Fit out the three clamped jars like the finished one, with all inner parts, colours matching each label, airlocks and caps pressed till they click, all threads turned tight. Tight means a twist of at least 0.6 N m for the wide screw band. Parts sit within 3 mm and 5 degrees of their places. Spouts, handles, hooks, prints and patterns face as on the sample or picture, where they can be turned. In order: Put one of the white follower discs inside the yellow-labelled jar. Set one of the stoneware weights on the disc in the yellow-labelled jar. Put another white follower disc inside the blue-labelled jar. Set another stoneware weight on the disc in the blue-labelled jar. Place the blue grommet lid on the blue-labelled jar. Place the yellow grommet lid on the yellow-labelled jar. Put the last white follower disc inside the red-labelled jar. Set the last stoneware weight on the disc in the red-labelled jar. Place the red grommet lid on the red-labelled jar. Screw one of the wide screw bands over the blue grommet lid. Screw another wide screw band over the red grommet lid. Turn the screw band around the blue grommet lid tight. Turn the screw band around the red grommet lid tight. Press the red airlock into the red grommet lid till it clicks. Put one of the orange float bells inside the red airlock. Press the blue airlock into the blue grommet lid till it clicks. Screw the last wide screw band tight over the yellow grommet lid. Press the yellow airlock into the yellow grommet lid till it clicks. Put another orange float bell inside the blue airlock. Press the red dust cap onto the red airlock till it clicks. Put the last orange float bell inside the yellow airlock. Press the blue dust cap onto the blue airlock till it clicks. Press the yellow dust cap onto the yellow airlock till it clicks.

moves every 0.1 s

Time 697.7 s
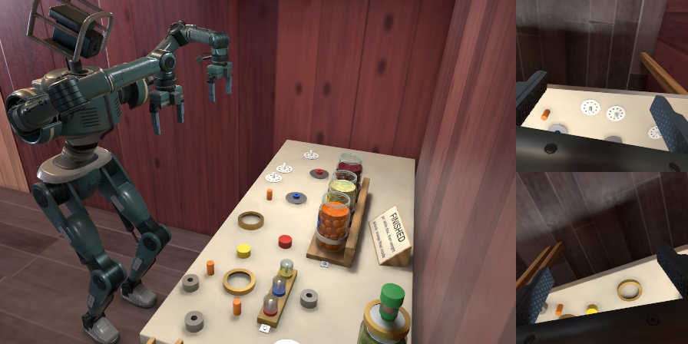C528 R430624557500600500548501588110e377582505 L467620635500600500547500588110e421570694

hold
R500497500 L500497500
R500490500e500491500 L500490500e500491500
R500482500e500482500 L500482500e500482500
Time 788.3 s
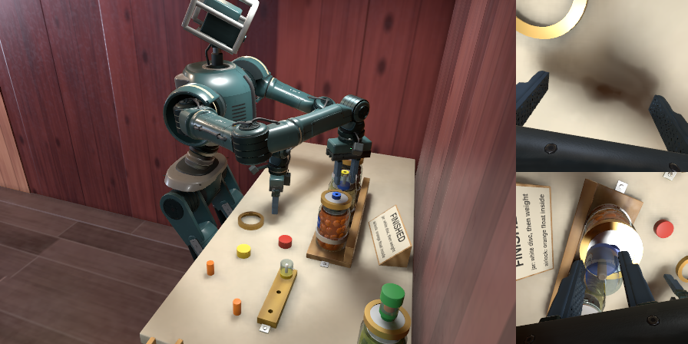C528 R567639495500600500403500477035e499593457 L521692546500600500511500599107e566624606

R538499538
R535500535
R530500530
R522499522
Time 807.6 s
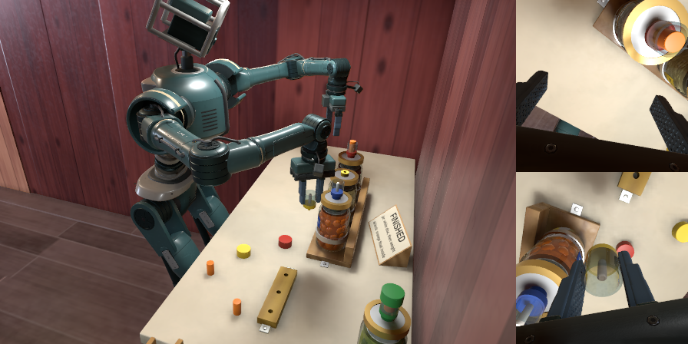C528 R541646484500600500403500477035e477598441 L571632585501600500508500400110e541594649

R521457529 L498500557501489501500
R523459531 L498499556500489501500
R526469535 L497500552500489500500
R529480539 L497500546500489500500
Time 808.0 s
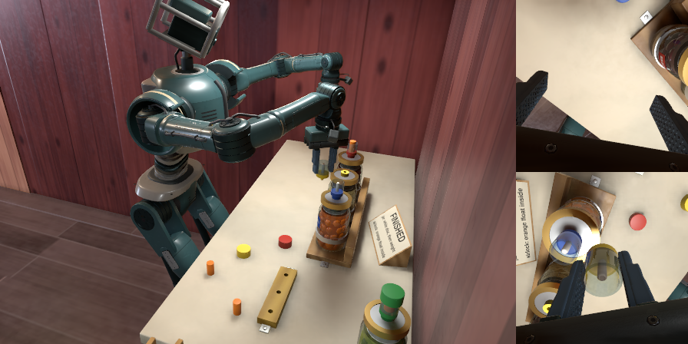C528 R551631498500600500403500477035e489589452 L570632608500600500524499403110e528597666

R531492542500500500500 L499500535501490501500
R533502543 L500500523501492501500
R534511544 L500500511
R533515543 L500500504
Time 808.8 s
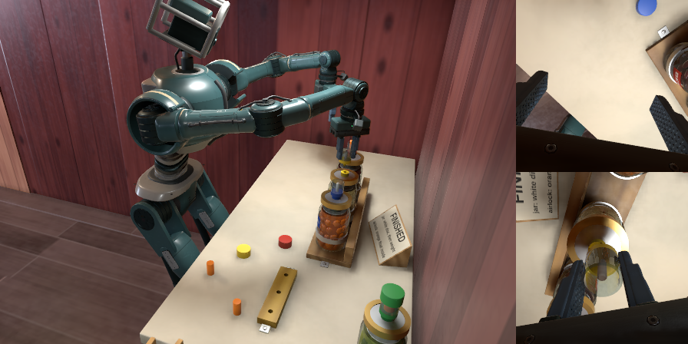C528 R574638530500600500403500477035e509591492 L569632617500600500533500406110e522598672

R507505508
hold
hold
hold
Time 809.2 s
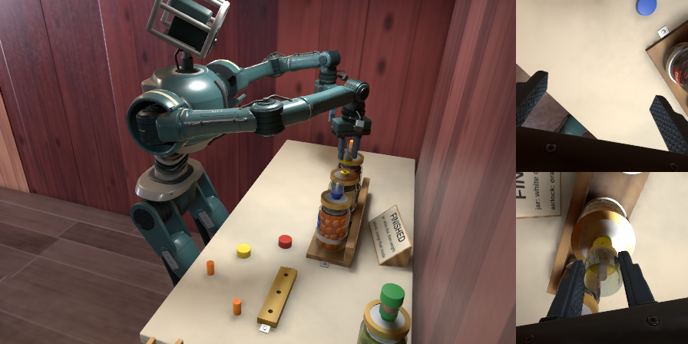C528 R575639532500600500403500477035e509591495 L569632617500600500533500406110e522598672

R500509500
R500518500500500501500
R500520500
R500516500
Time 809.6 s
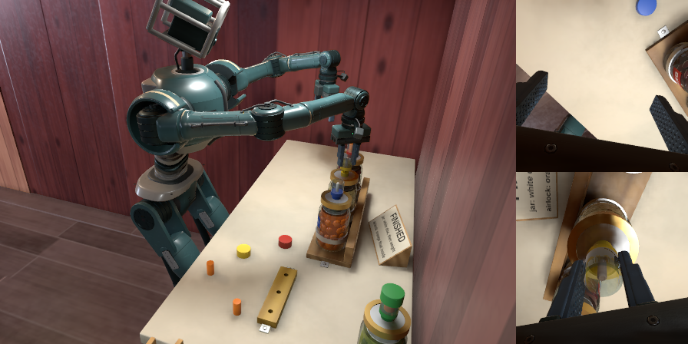C528 R575645532500600500403499477035e510594495 L569632617500600500533500406110e522598672

R500512500
R500508500
R500504500
hold
hold
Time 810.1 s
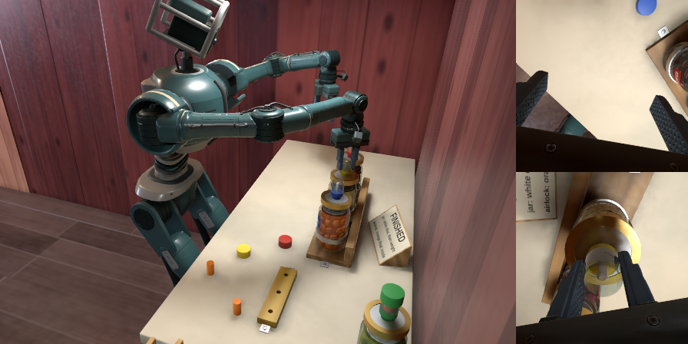C528 R575647532500600500403500477035e510596494 L569632617500600500533500406110e522598672

R500508500
R500513500
R500517500
R500520500
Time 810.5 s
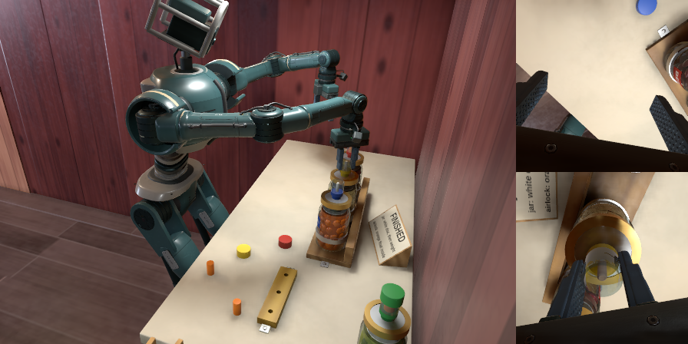C528 R575648532501600500403501477035e510596494 L569632617500600500533500406110e522598672

R500521500
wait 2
R501513500
R501506500
R500501500
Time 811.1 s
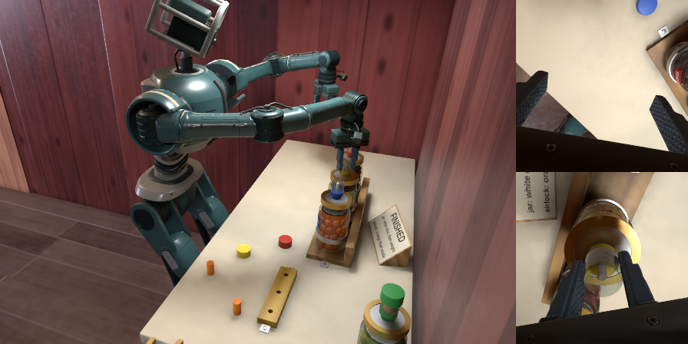C528 R575648532500600500403500477035e510596495 L569632617500600500533500406110e522598672

R500498500
R500497500
hold
hold
R501497500501499500513
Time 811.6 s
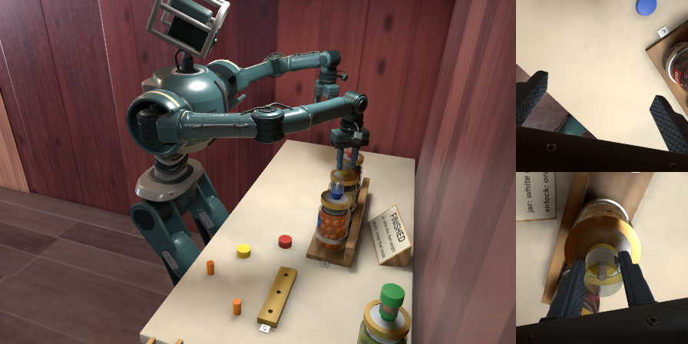C528 R575648532500600500403500477035e510596494 L569632617500600500533500406110e522598672

hold
R500497500500499501500
R499500500
hold
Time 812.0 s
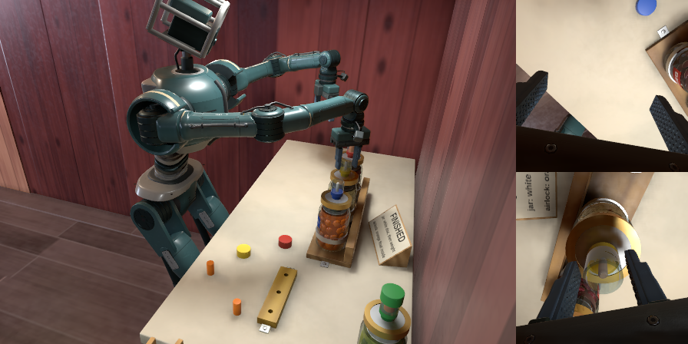C528 R575647532500600500403500475048e510595495 L569632617500600500533500406110e522598672

R500499500
R500492500500501500500
R499484500
R497479499
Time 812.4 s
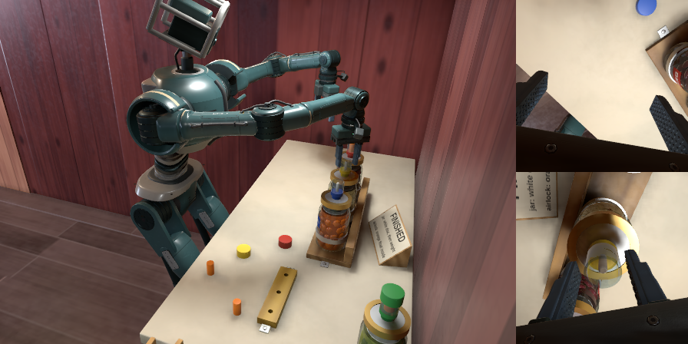C528 R575643532500600500403500476048e510594495 L569632617500600500533500406110e522598672

R494478496
R484483490
R472491483
R461500476
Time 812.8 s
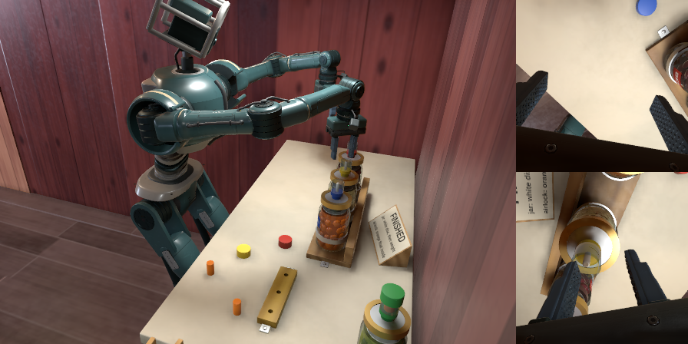C528 R568636528500600500403500476048e507590485 L569632617499600500533500406110e522598672

R454508473
R452516472
R454521473
R454525472
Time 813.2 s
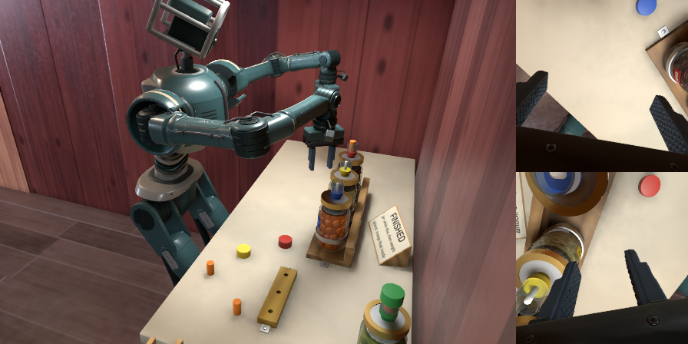C528 R549642516500600500403500476048e497593462 L569632617499600500533500406110e522598672

R454526473
R454527473
R455526473
R455525474
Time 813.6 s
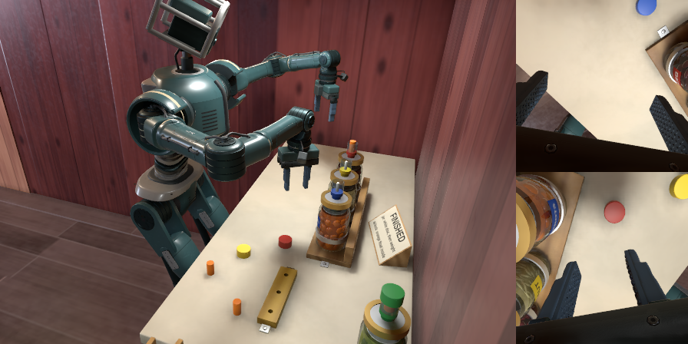C528 R530653504500600500403500476048e483599445 L569632617499600500533500406110e522598672

R455525474
R455526473
R455526473500501500500
R456525474
